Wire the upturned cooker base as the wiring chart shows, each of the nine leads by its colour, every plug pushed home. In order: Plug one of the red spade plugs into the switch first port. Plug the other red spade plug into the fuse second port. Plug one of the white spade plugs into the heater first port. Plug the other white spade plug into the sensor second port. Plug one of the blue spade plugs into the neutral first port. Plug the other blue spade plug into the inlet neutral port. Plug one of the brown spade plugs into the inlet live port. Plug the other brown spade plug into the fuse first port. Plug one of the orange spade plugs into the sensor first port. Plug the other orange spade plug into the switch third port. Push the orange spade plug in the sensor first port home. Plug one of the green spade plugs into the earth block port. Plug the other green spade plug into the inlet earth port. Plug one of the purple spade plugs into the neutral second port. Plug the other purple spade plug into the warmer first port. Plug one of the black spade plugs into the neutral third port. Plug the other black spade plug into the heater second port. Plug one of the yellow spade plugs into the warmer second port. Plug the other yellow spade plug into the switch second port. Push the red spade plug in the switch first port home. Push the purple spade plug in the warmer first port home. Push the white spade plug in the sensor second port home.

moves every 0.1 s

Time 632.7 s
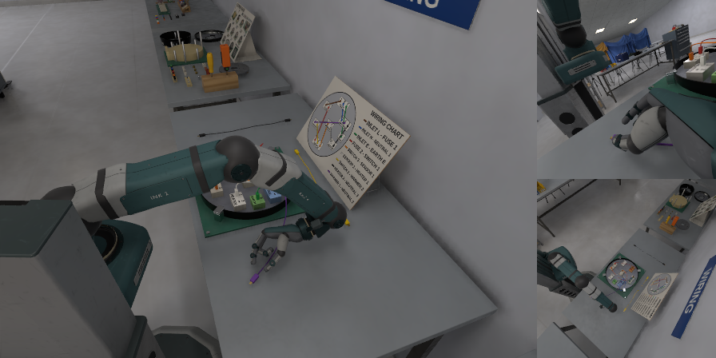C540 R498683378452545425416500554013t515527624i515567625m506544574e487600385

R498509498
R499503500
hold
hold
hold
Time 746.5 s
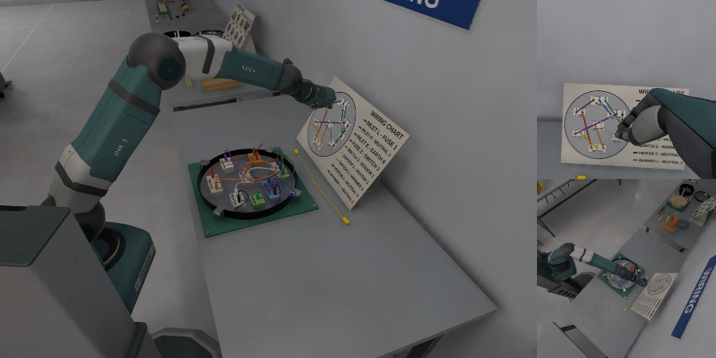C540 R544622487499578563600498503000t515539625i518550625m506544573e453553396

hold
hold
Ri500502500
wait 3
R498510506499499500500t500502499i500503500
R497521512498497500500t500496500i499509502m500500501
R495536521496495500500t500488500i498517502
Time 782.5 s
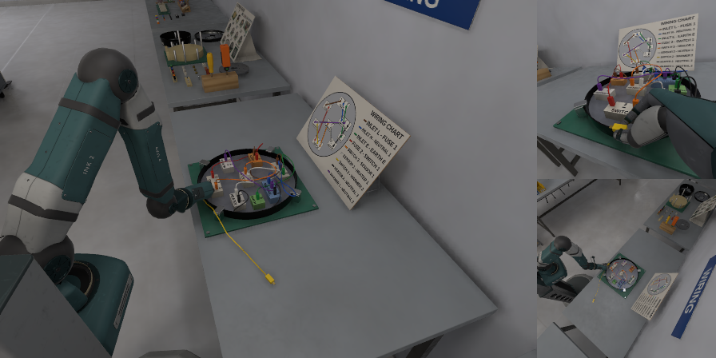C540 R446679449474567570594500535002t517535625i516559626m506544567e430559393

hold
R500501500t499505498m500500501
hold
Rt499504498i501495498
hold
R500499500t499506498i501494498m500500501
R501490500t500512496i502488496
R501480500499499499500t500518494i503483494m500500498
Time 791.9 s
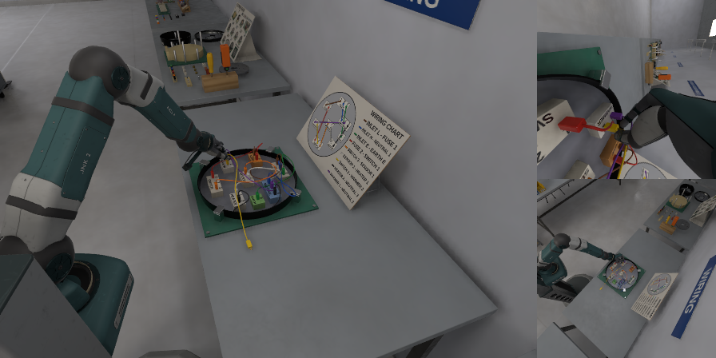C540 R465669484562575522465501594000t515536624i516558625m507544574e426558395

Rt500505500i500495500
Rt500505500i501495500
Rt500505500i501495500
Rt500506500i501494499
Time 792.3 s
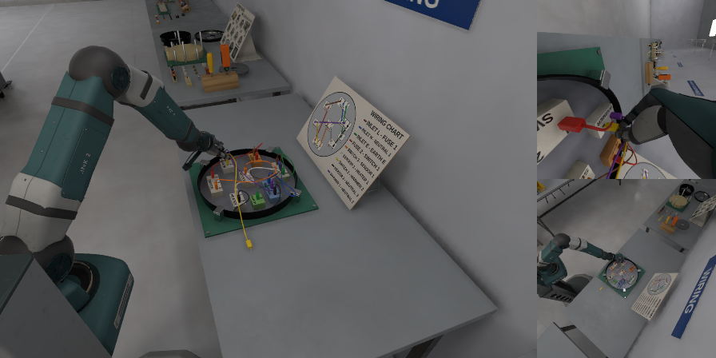C540 R465669484562575522465501594000t515539625i516554626m507544574e426558395

Rt500507499i501493498
Rt500508499i501493498
Rt501505498i501494498
Rt501509496i502489496m500500498
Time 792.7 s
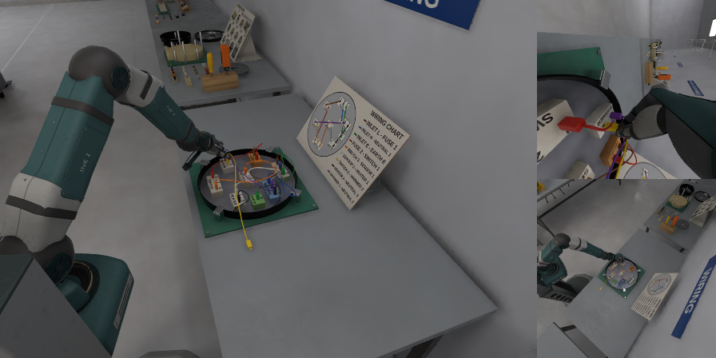C540 R465669484562575522465501594000t515541626i516554626m507544574e426558395

Rt501513495i502485495m500500497
R500503500t501513495i502487495m500500497
R501506500501500500500t501508497i502492497m500500497
R501508500t501510497i502492497m500500497
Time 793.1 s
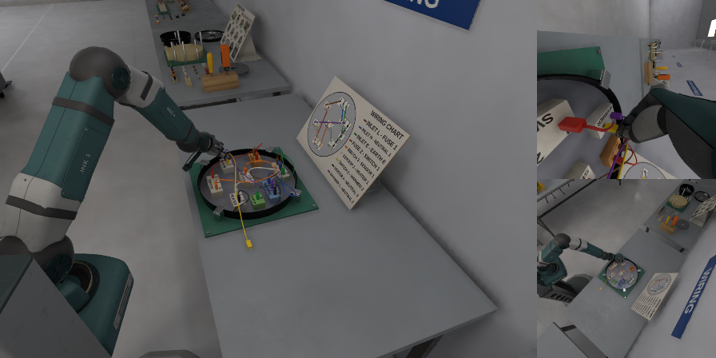C540 R466670484562575523465500594000t515540625i517550625m507544570e426559395

R500510499t501513496i502490496m500500497
R500511498t501515496i502489496m500500497
R500510498t501516495i502487495m500500497
R500510498t501517494i502486494m500500497
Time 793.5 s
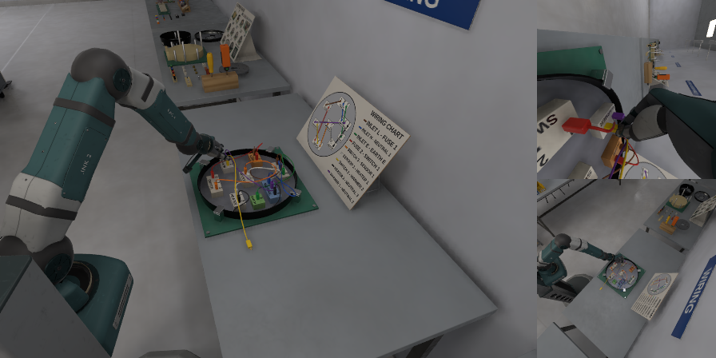C540 R465671484562574524465499594000t515541625i518551625m507544566e426560396

Rt501518494i501484494m500500497
hold
Rm500501498
Ri496487494
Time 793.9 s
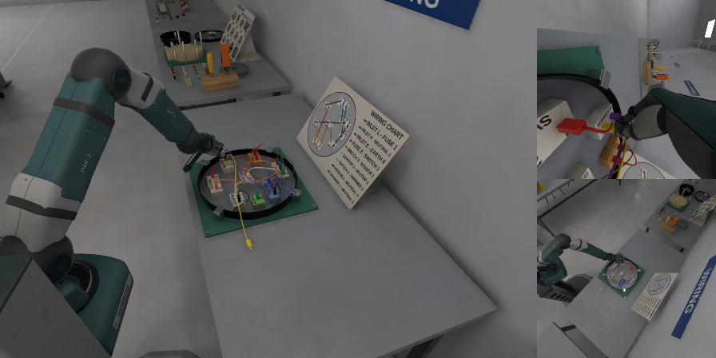C540 R465670485562574525465498594000t517541626i524547625m507544563e426560396

Ri495489495
hold
hold
Ri500486494
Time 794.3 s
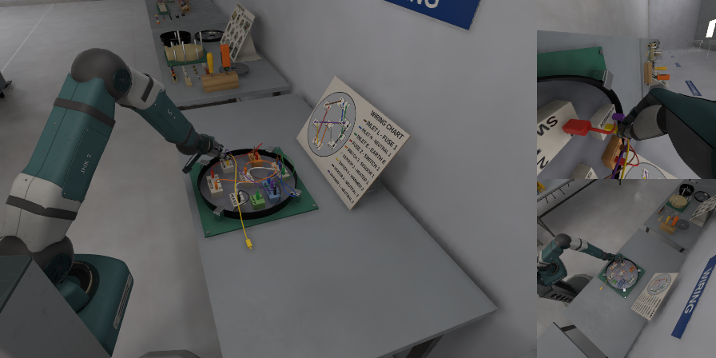C540 R465671484562575524465499594000t512542625i518549625m507545563e426560396

Ri502486494
hold
R501507498t502512496i499492496m500500502
R501502500t504498499i499507501m500500506
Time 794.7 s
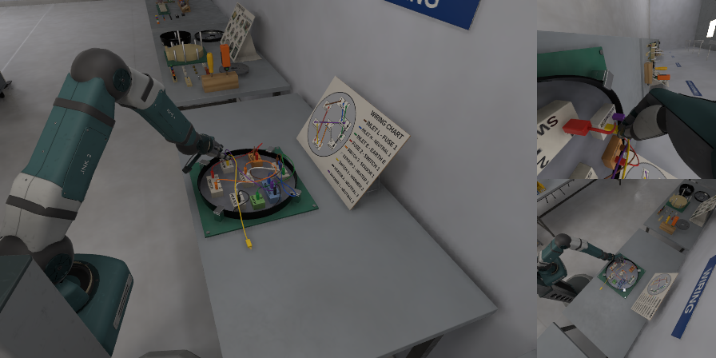C540 R465671484562575524465500594000t511542625i517550625m507545564e426560396

R501500501t504487499i498519502m500497509
R500499501t504484499i498518500m500498508
Rt504485499i498517499m500500506
R500498500t501492499i499506499m500500502
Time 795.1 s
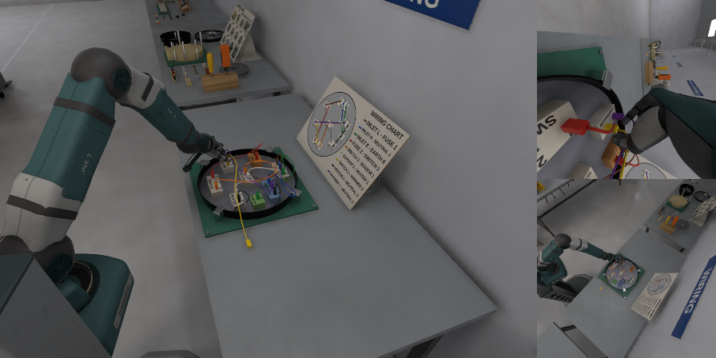C540 R465671484562575523465500594013t515526624i515566624m507543574e426559395

Rt500498500i500504500m500501501
R500498500t500501501i500502501
R496495500
R492491499500499500500
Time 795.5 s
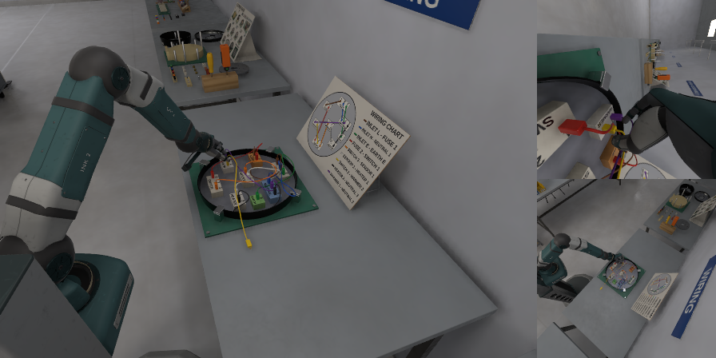C540 R464669484562575523465500593015t515526625i515569625m507544574e426559395

R486483495500498501500
R485475490498498501500i500499500
R501475481494498498500i500498500
R523483473488498495500
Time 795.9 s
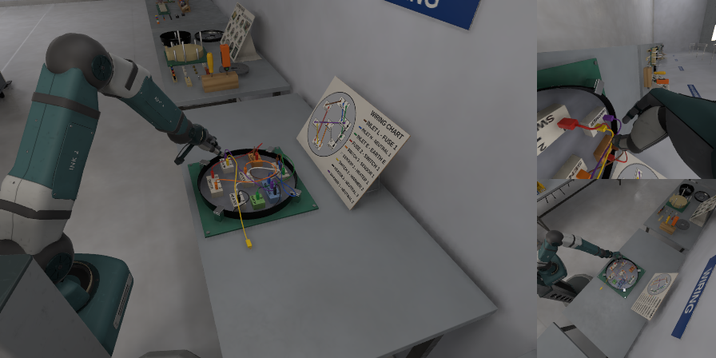C540 R462660479562575521462506592015t516526625i515568625m507544574e423551389

R540491465484499494500
R547493460482498495500
R548495455481498495500
R547496452481497496500
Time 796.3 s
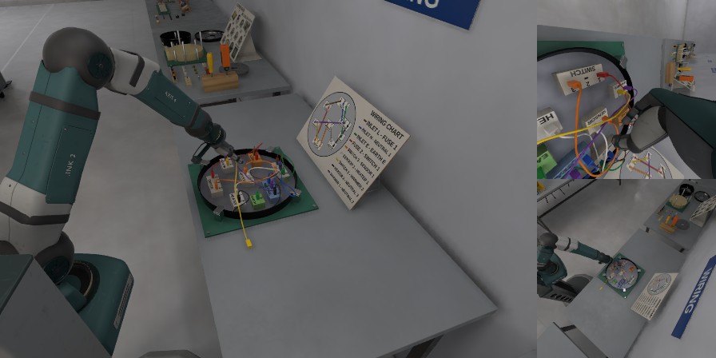C540 R480658461568574504460531586014t516526625i515567625m507544574e427547381

R545498449481496498500
R542498447481496499500
R539498444481495501500
R537498442481495503500
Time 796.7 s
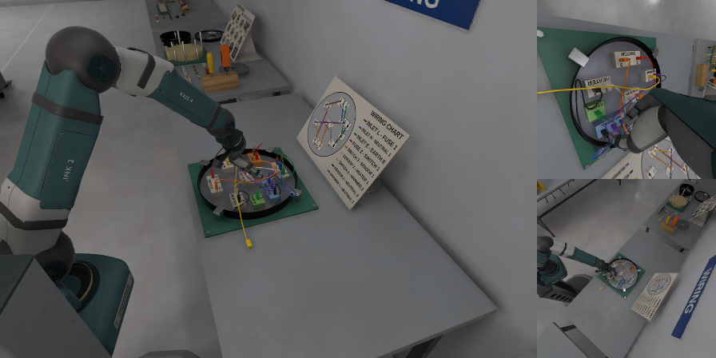C540 R495657440568572490455553572014t516526625i515567625m507544574e433545374

R534498440482494504500
R531498438483493506500
R527498436483493507500
R523498435484493509500
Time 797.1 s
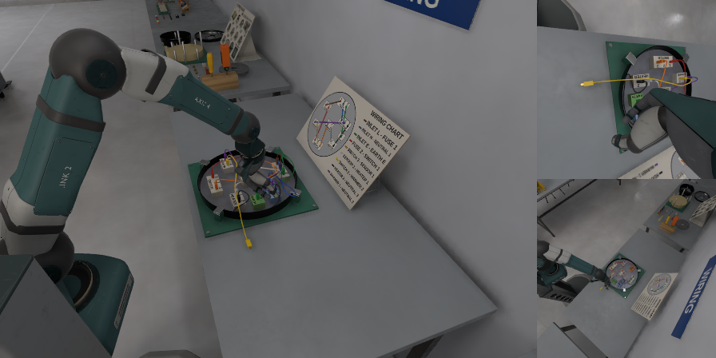C540 R506656415564574479444563553014t516526625i515567625m507544574e438544367

R519499434485492511500
R515499433487491513500
R510498433488491515500
R506498433490491516500
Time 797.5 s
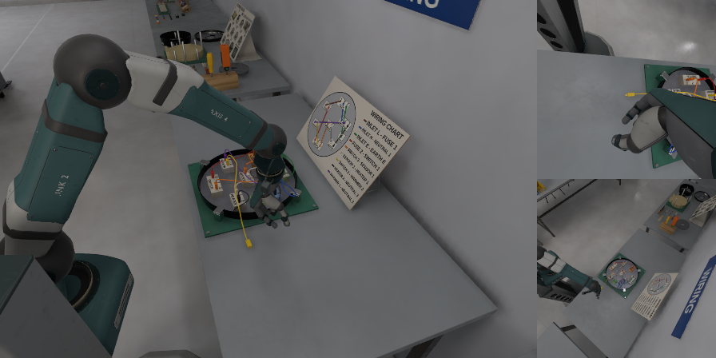C540 R511655387553581473427559534014t516526625i515567625m507544574e443544360

R501498433492491518500
R496498434494491520500
R491497436497491521500
R486498438500491523500
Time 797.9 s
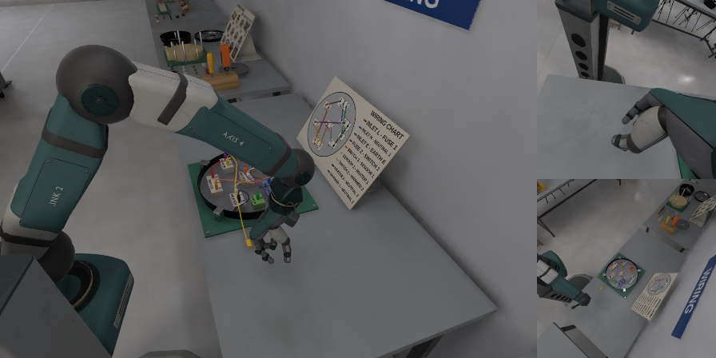C540 R508654360533591474409538519014t516526625i515567625m507544574e449544351

R481498440503491524500
R478498443506492524500
R479498454507494521500
R483499467507496517500
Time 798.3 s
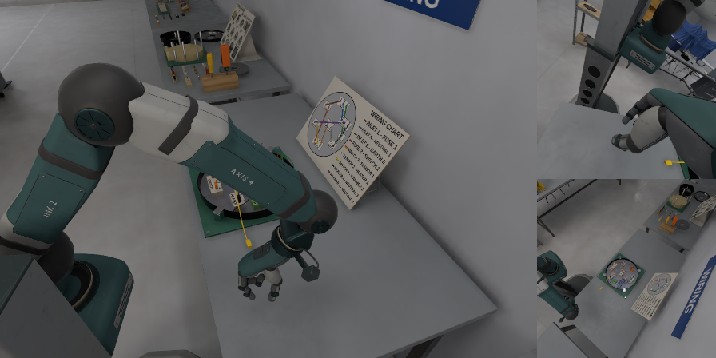C540 R498654338505599485401507511014t516526625i515567625m507544574e454546340

R490500484504497510500
hold
hold
hold
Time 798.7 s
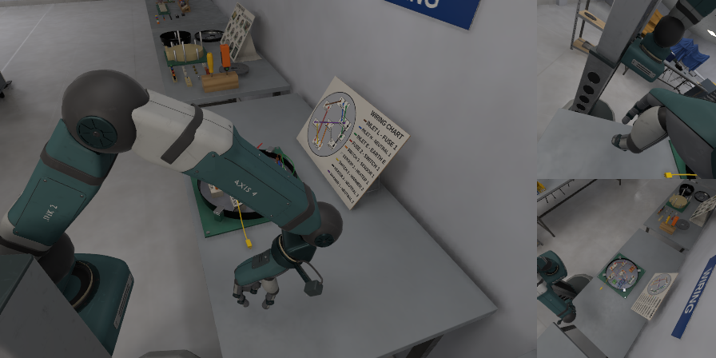C540 R497654335500599488400501509014t516526625i515567625m507544574e455547338

R500500500500500500500
hold
hold
hold
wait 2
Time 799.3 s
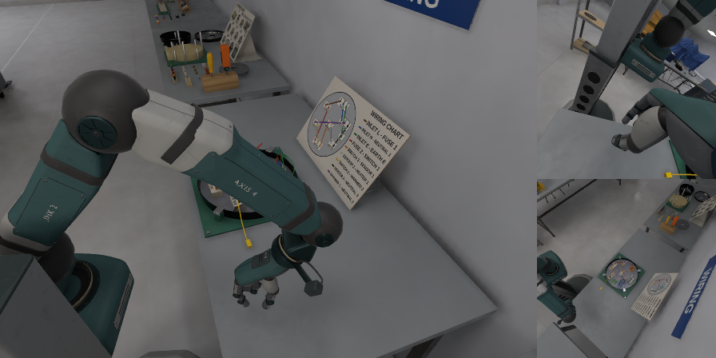C540 R497654335500599488400501509014t516526625i515567625m507544574e455547338

B505500501
B514500504
B526500507
B537500510
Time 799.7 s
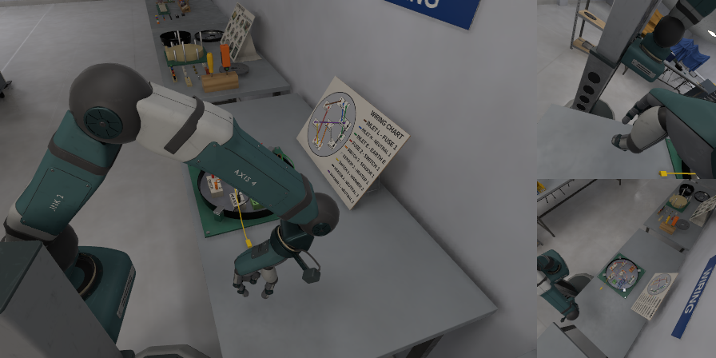C540 R496654343500599488400501508014t516526625i515567625m507544574e455547344

B547501513
B556501516
B562501516
B567501516
